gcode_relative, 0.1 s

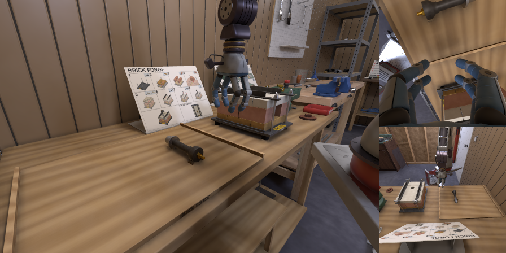R 557 -262 974, 2 -2 -100, 71 -70 3, 51, tips 18 -33 147, 18 33 147, -18 33 147, -18 -33 146. Base. Camera 501 288 1096, 30 -89 -34, -95 -32 -1

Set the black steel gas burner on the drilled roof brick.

G91 G1 X10.2 Y9.1 Z-5.3 A-0.4 B0.2 C9.6 S50.2
